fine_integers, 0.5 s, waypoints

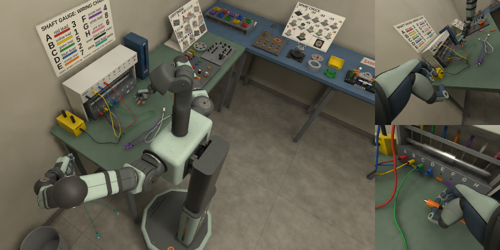R 552 -302 893, -3 52 -85, 100 6 -1, 3, tips 15 27 90, 16 48 91, 5 37 54, -8 35 48. L 393 301 1102, 5 -41 -91, -67 66 -34, 14, tips 14 -21 90, 14 -58 91, 6 -37 62, -8 -34 55. Base. Camera -243 515 2106, 28 -55 -79, -83 -55 8
55170,-30218,89264,-18508,-19568,-5138,277,1462,2716,9000,1644,4806,9131,512,3702,5417,-845,3491,4829,39335,30067,110202,10764,-27649,6245,1355,1381,-2119,9018,1415,-5764,9146,560,-3704,6189,-837,-3364,5547,0,0,0

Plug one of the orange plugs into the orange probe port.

55666,-29573,89283,-19797,-18124,-5188,0,1669,4217,8302,1844,3506,8331,511,3775,5293,-844,3551,4699,39347,30064,110202,10748,-27652,6241,1339,1387,-2126,9031,1426,-5834,9141,562,-3639,6158,-863,-3367,5566,1,7,3
